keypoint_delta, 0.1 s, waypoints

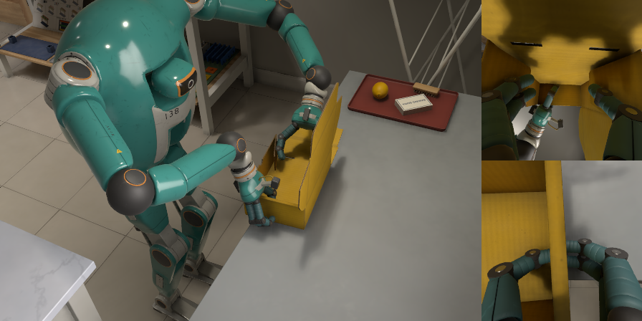R -7 1029 882, 36 91 -22, -40 -7 -92, 4, tips 0 -14 129, 12 6 130, -12 6 131. L 78 990 1066, -31 60 -74, 93 0 -38, 79, tips 0 49 146, 12 -47 145, -12 -47 147. Base. Camera 1835, -6 68 73, 100 8 0

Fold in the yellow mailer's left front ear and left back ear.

R500502500500498496503499504t500518486i500485490m500484489 L522500552439499524560500475t500463492i500532490m500530495 B500500500
